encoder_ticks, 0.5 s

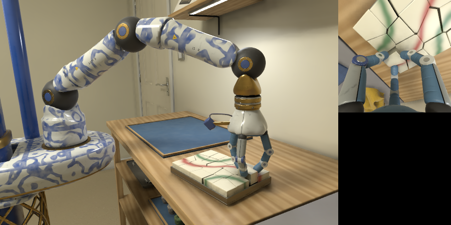R joints 45 54 -7 60 7 67 -85, 457 -457 54, 1 0 -100, 85 53 0, 30, tips 0 -23 146, 20 10 146, -21 11 146. Torso joints 528. Base. Camera 64 -880 310, 40 89 -19, 91 -42 -4
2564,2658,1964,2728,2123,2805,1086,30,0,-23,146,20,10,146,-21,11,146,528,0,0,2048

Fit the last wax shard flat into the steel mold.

2564,2662,1964,2732,2123,2798,1086,15,0,-16,144,13,7,144,-13,6,143,528,0,0,2048
